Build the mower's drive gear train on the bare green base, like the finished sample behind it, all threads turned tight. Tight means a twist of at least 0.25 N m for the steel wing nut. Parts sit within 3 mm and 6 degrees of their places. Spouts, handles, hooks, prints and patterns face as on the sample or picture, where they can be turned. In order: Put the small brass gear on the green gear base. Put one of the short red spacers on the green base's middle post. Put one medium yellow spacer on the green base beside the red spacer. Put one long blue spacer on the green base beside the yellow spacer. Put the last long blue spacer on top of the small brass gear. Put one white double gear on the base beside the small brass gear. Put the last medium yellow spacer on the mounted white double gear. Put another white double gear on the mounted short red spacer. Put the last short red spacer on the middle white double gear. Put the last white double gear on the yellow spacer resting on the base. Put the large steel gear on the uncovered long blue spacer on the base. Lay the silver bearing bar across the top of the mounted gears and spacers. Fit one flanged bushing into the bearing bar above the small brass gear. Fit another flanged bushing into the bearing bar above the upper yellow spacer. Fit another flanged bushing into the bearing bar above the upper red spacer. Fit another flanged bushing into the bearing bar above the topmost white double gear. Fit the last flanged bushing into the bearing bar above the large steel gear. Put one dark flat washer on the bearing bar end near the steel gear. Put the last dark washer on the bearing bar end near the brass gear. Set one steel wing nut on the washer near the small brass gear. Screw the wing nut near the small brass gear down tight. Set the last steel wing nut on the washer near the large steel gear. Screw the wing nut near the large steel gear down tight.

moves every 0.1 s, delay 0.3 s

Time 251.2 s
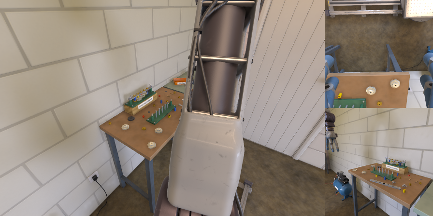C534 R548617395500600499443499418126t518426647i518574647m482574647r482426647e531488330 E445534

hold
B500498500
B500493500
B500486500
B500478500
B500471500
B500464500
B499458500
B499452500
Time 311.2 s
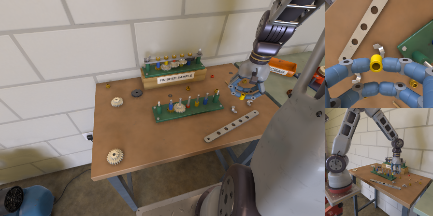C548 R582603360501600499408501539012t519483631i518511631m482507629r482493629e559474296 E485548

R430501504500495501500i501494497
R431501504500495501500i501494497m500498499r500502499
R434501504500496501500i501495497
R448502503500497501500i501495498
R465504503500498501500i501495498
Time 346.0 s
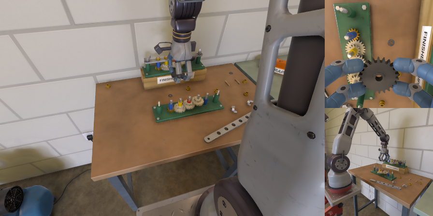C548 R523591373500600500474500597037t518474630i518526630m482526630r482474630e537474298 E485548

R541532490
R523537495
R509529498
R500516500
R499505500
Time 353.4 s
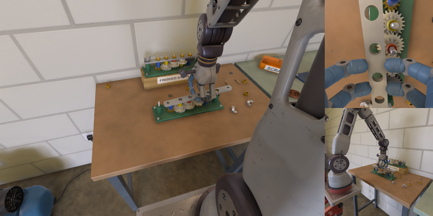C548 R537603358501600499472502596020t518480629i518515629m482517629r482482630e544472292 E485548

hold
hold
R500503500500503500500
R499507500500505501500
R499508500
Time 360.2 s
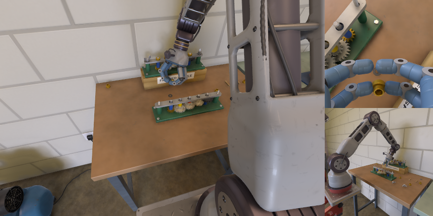C548 R508606380470587462423501564002t518486628i518504626m482515630r482484631e537494329 E485548

R441512482485524525500
R455523486488522524500
R470531490491519521500
R486531496494514515500
R495523498497509509500
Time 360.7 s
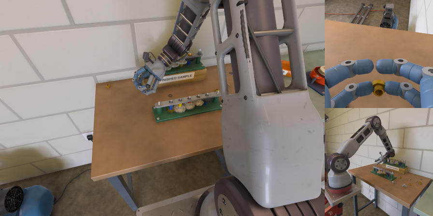C548 R475606370426554460453501588002t518486628i518504626m482515630r482484631e532500335 E485548

R500513500499504504500
R500505499
hold
R500500499500500500500
R500500500
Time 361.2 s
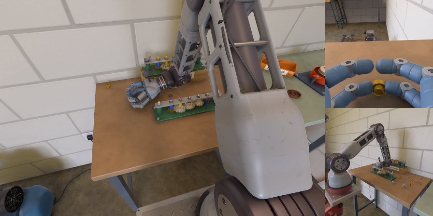C548 R466617368409532474473502596002t518486628i518504626m482515630r482484631e530512344 E485548

Ri500501500
R500501500t500495502i500507503m500496497r500504497
R500502500t500488502i500518504m500507499r500493499
R500502500t500485504i500523504m500514500r500487500
Rt500489503i500519503m500515501r500486501
R501501500i500511501m500510501r500491501
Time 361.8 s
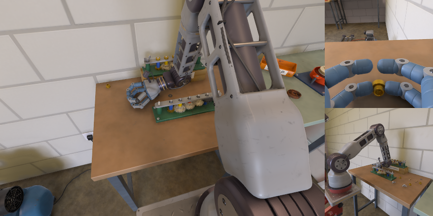C548 R466618368409532474473502596009t518483629i518508627m482515630r482484630e530512344 E485548

R501501500500500499500m500504500
R500500500502500494500r500499500
R499500500504500487500t500500499
R497500499506500477500
R496501499508500470500t500500499
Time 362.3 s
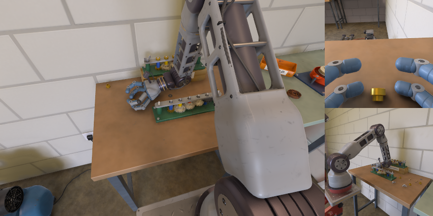C548 R466618368409533474473502596044t518470632i518530631m482530631r482470631e530512345 E485548

R496501498510500465500
R497503499510500464500
R497502500510500465500
R497503500509500466500
R498502500509500468500
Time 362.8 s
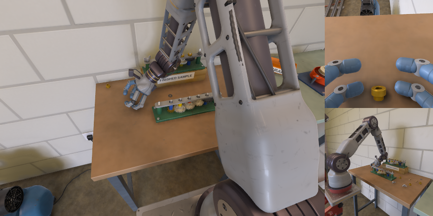C548 R466620368435574481473502596044t518470631i518530631m482530630r482470631e524498331 E485547

R498503500509500469500
R499503501508500473500
R500503501506500479500
R501502501503501487500
hold
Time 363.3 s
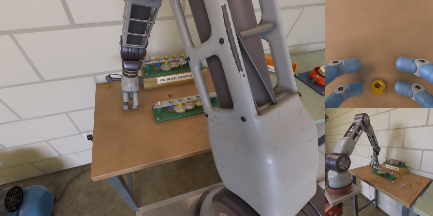C548 R466622368485599495473501596044t518470631i518530631m482530630r482470631e511491317 E485547

hold
R501500499
hold
Rt500503500i500498500m500498500r500502500
R501502499501501500500t500507500i500494500m500495500r500506500
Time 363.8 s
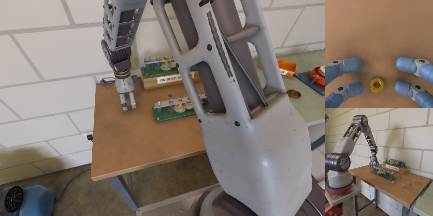C548 R467623369501600499474501597044t518470631i518530631m482530630r482470631e505493315 E485548

R502504498501502500500t500509500i500491500m500491500r500509500
R502505498500502500500t500510500i500489500m500489500r500511500
R502504499t500508500i500489500m500489500r500511500
R501503500t500506500i500489500m500489500r500511500
Rt500505500i500495500m500495500r500505500
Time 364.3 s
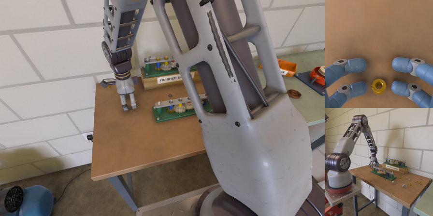C548 R467624368501600500476500597030t518478631i518524631m482524630r482477631e505492315 E485548

Rt500506500i500495500m500501500r500500499
Rt500496499i500498499m500497498r500504498
Rt500496498i500495497m500493496r500508496
Rt500499497i500493495m500489495r500512495
Rt500503497i500493495m500488494r500512494
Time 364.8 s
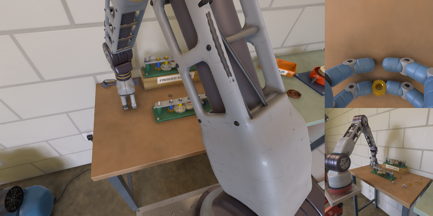C548 R468625368501600500476501597008t518488631i518512631m482517631r482484631e505493315 E485548

Ri500496497
Ri500498499
Rm500489495
hold
hold
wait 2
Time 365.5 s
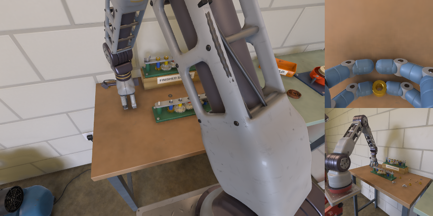C548 R468625368501600500476501597001t518487627i518504625m482516630r482485631e505493315 E485548

R500499500
R500496500500500501500
R500487500499500505500
R503476499498500510500
R509463497495500518500
R516455496494499525500
R526457493493499529500
R533466490493499529500
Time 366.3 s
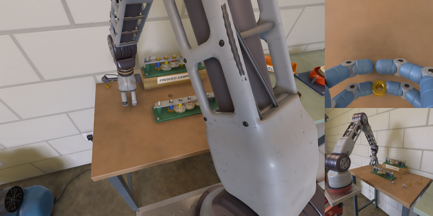C548 R468618367491600498476500597001t518487627i518504625m482516630r482485631e509490314 E485547

R538477489493499528500
R542484488493499527500
R545491487493499526500
R547495485493499525500
R547500485493499525500
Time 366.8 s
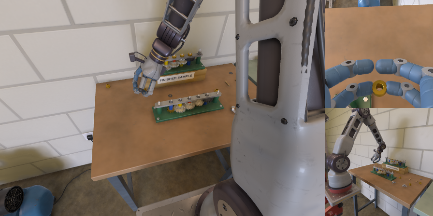C548 R482600363445582486475500597001t518487627i518504625m482516630r482485631e531480308 E485548

R546502486494499523500
R536506490495499518500
R523508493497499512500
R510507497
hold
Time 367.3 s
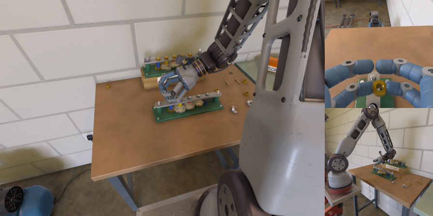C548 R505597355416549478475500597001t518487627i518504625m482516630r482485631e550485318 E485548

hold
hold
hold
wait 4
R501503500501500502500
R501505500501499504500
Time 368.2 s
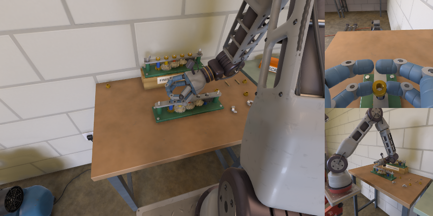C548 R509599354413543476474500597001t518487627i518504625m482516630r482485631e556489324 E485548

R500508501
R499508501
R499509500
R500509500
R500506500
hold
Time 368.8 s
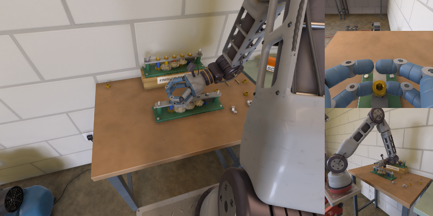C548 R509602354412540476473498596001t518487627i518504625m482515630r482485631e557492327 E485548

hold
hold
Rt500498501i500503502m500492496r500508496
R500501500t500492503i500513504m500501499r500498499
Rt500486505i500522505m500511500r500488500
Rt500486502i500522503m500514500r500485500
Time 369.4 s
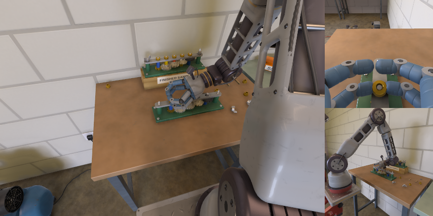C548 R509604354412540476473498596001t518487627i518504625m482516630r482485630e557494329 E485548

Rm500513501r500486501
Rm500507500r500493500
Rt500499500m500502500
R500501500
hold
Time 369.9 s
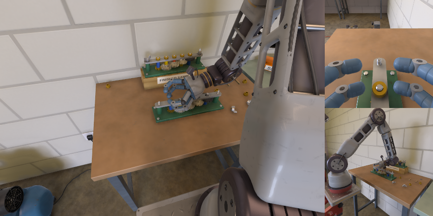C548 R509604354412540476473498596042t518470631i518528630m482529631r482471630e557494329 E485548

hold
R503495502501502498500
R508487505501505496500
R522483514501514489500
R539487526501524480500
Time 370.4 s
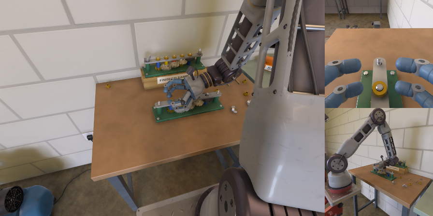C548 R509605354412540476473498596044t518470631i518530630m482530631r482470630e558494329 E485548

R552492533500532473500
R556499537497535471500
R557502538494535471500
R556504538491534472500
R552504535489532475500
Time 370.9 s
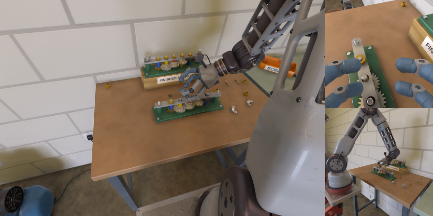C548 R523600365422562503503500600044t518470631i518530630m482530631r482470630e560482312 E485548

R545507531488529479500
R541510528487527482500
R535518524485526483500
R530528520484527484500
R525535517484526486500
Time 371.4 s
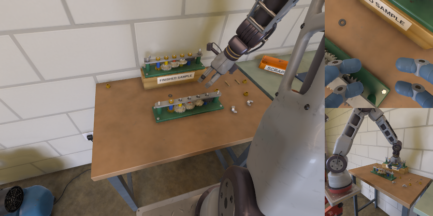C548 R554603385470593522562502579044t518470631i518530630m482530631r482470630e557478305 E485548

R517534511486521489500
R509529505489515493500
R502517501494508496500
R500507500
hold
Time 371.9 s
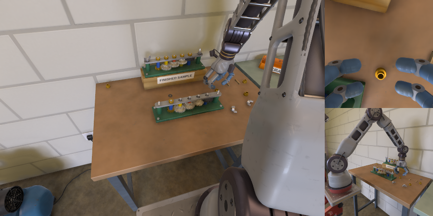C548 R568617392498600503589501546044t518470631i518530630m482530631r482470630e557488322 E485548

hold
R500505501500499500500t500504500i500498500m500498500r500502500
R500510501t500507500i500495500m500494500r500505500
R500513501500499500500t500510500i500491500m500491500r500509500
R500510500t500510500i500489500m500490500r500510500
R500507501t500507500i500489500m500489500r500511500
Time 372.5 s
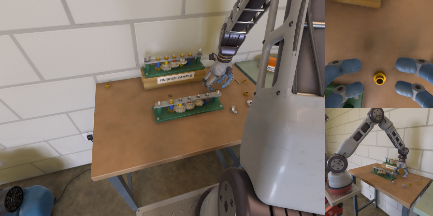C548 R568621393500600499591500542043t518471631i518530630m482530631r482470630e557492326 E485548

R500504500t500505500i500489500m500489500r500511500
Rt500505500i500495500m500495500r500507500
Rt500506500i500495500m500501500r500499500
Rt500496499i500498499m500496498r500503498
Rt500496498i500495497m500492496r500507496
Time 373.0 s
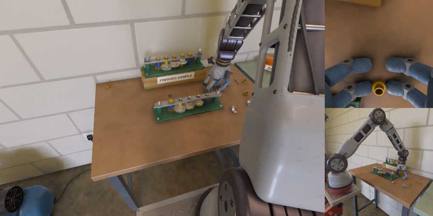C548 R568626393500600499590500543015t518484631i518515631m482516631r482483631e557494329 E485548

Rt500499497i500492495m500488494r500512494
hold
Ri500496498
hold
hold
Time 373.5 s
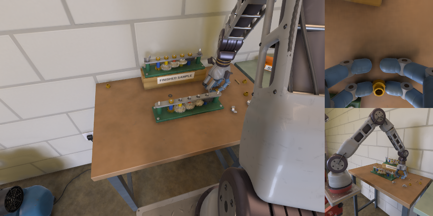C548 R568626393500600499590500543008t518484629i518508628m482515630r482484630e557494329 E485548

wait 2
R500499500
R500497500501500500500
R500489500504497502500
R499478499507494504500
R499463496513489508500
R499454491518485511500
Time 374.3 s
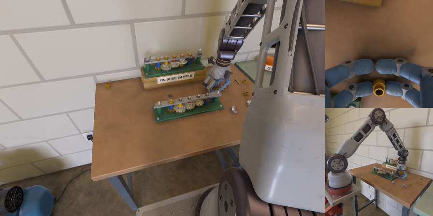C548 R568625393500600500590500543002t518486628i518504626m482515630r482484630e557494329 E485548

R502459483519484513500
R503472476517485513500
R505483469516485514500
R506490463515485515500
R507496459515485516500
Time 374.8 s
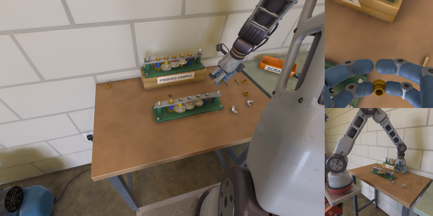C548 R567607389480595524578501562002t518486628i518504626m482515630r482484630e560481311 E485548

R508497455515484517500
R509497451515483519500
R510498449514482521500
R511499447513482522500
R511505447511481523500
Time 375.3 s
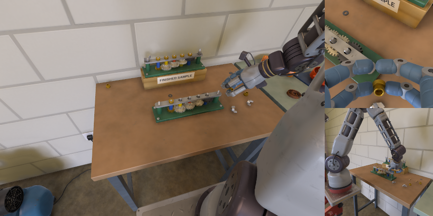C548 R570601368447576538559501581002t518486628i518504626m482515630r482484630e571477298 E485548

R511515450509482523500
R509531460506485519500
R507540470504489514500
R503539484502493508500
R501528493
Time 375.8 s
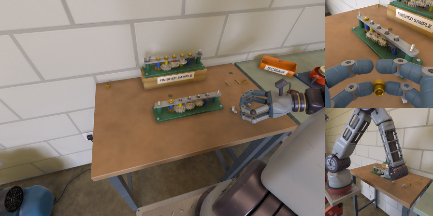C548 R575603342413540530533500594002t518486628i518504626m482515630r482484630e596488300 E485548

R500514499
hold
R500501500
hold
hold
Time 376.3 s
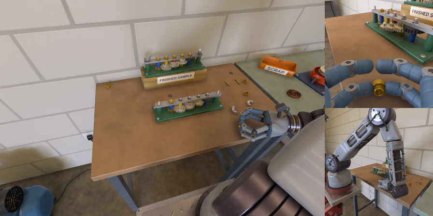C548 R576617336408530524525500597002t518486628i518504626m482515630r482484630e614506307 E485548

R500501500t500498500i500504501m500493496r500507496
R500502500t500491503i500514504m500503499r500497499
Rt500486503i500523504m500512500r500488500
R500501500t500487504i500521504m500514501r500486501
R501501500t500492502m500512501
hold
R501500500499500496500i500503500m500502500
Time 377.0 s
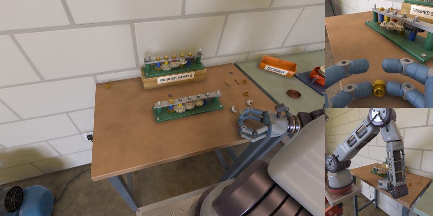C548 R576617336408530524525500597022t518478630i518516629m482519630r482481630e614507307 E485548

R500500500497500490500t500500499
R498500500495500481500
R496501501493500472500
R495501501491499466500
R496502501490499464500
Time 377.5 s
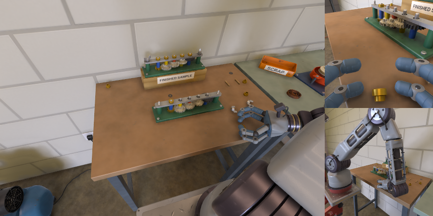C548 R576618336410537523525500597044t518470632i518530631m482530631r482470631e612504306 E485548

R497502501490500464500
R497503500490500464500
R498503500491500467500
R499503500493500471500
R500502501494500475500
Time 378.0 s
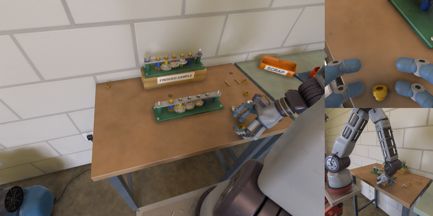C548 R575620336445582513524501597044t518470631i518530631m482530631r482470631e584482299 E485548

R500502501495500479500
R500502501496500484500
R500501500498501490500
hold
hold
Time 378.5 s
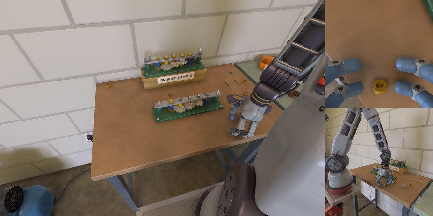C548 R576622335491600501524501597044t518470631i518530631m482530631r482470631e564475296 E485548

hold
hold
R501502500499498500500t500503500i500498500m500498500r500501500
R501504500499497500500t500506500i500495500m500495500r500505500
R501505500t500509500i500492500m500492500r500508500
R501504500500499500500t500510500i500490500m500490500r500511500
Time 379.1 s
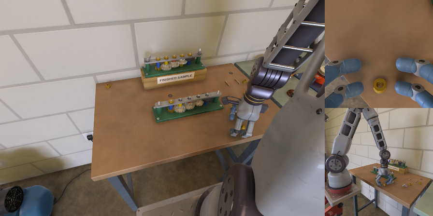C548 R577623335500600500525500597044t518470631i518530631m482530631r482470631e561475297 E485548

R501503500t500508500i500489500m500489500r500511500
Rt500506500i500488500m500488500r500512500
Rt500505500i500494500m500495500r500505500
Rt500506500i500495500m500500499r500500499
Rt500496499i500498499m500496498r500504498
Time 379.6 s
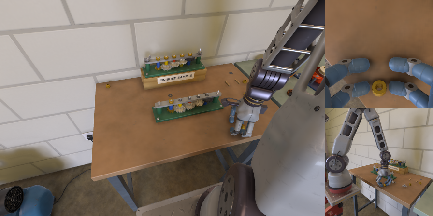C548 R577625335500600499522501598022t518482631i518520631m482519631r482481631e562476299 E485548

Rt500496498i500495497m500492496r500508496
Rt500499497i500493495m500489495r500511495
Rt500503497i500493495m500488494r500512494
hold
Ri500498499
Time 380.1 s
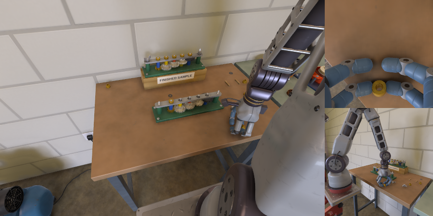C548 R577625335500600499522501598012t518484630i518511630m482516631r482484631e562476299 E485548

hold
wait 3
R500497500
R499488500
R497476501500500501500
R489460504501498506500
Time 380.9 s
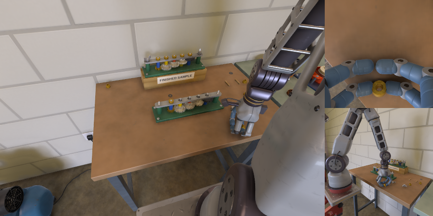C548 R577625335500600499522501598002t518487627i518504626m482515631r482485631e562476299 E485548

R478450508503496512500
R463455513504493520500
R450468519504491528500
R442481523504489533500
R440489524503488535500
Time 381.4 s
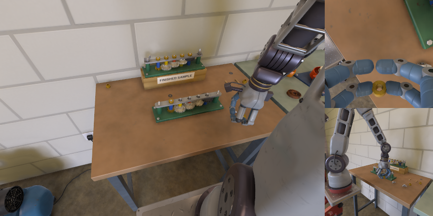C548 R570607338489599501518501598002t518487627i518504626m482515631r482485631e557470285 E485547

R440494525502488536500
R441496525500489537500
R443498525499489536500
R447502524498490533500
R460507518498493525500
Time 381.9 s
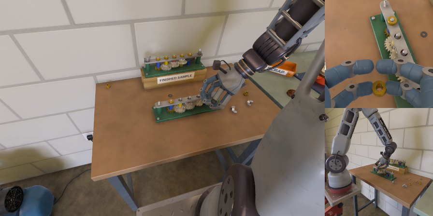C548 R539598349436577498498501600002t518487627i518504626m482515631r482485630e559473294 E485548

R476510511498496516500
R490507504499498508500
hold
hold
R500501500
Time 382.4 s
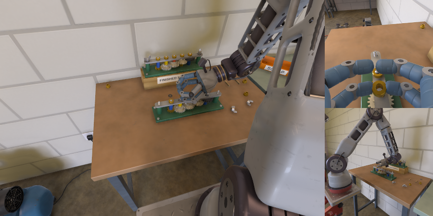C548 R518599358411543486484501599002t518487627i518504626m482515631r482485630e562488321 E485548

hold
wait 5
R500502499501499501500
R500505499502499502500
R500507500
R500508501
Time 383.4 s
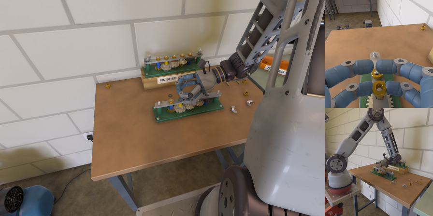C548 R518599358411542485484500599002t518487627i518504626m482515631r482485630e563489323 E485548

R500509501
R500509500
R500506500
hold
hold
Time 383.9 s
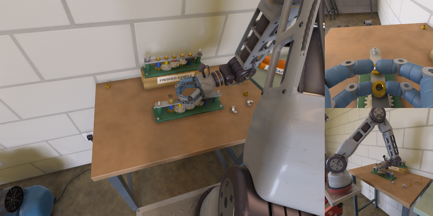C548 R518603358410541485483499599002t518487627i518504626m482515631r482485630e564492326 E485548

hold
Rt500499500
Rt500496501i500505502m500494496r500506496
Rt500489504i500516504m500505499r500495499
Rt500486504i500523505m500513500r500486500
Rt500488503i500520503m500515501r500485501
hold
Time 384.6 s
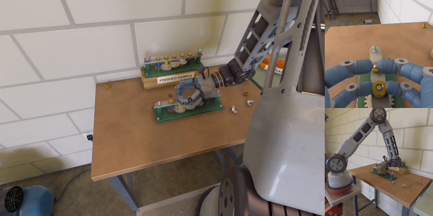C548 R518604358410541485483499599007t518484628i518507627m482515630r482485630e564493327 E485548

Rm500505500r500495500
R500501500r500499500
Rt500500499i500501500
R500501500
R500500500
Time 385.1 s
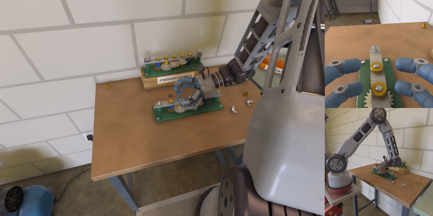C548 R518604358410541485483499599043t518470632i518529630m482530631r482470631e564493327 E485548

R506494502500502498500
R514487505500504494500
R533488511501509487500
R551495517501513481500
R563500521500517477500
R565502522499518475500
